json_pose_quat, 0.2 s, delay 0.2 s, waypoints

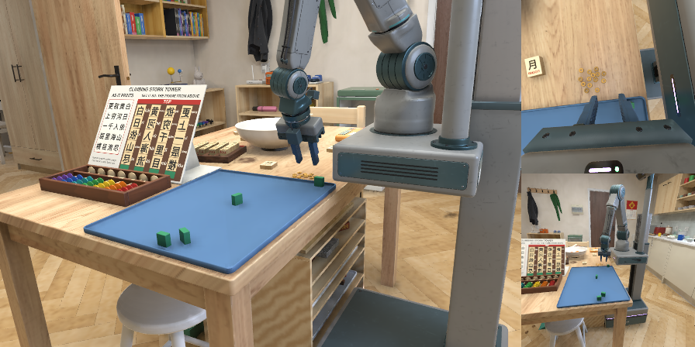R 272 133 71, -1 -40 -92, -100 4 -1, 38. Base. Camera -159 1058 334, 51 -81 -28, -85 -52 -5
{"arm": {"position": [0.272, 0.133, 0.071], "rotation": [0.144, 0.677, -0.707, 0.145], "gripper": 0.038}, "base": [0.000, 0.000, 0.000]}

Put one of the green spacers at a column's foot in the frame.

{"arm": {"position": [0.230, 0.156, 0.057], "rotation": [0.168, 0.662, -0.714, 0.154]}}
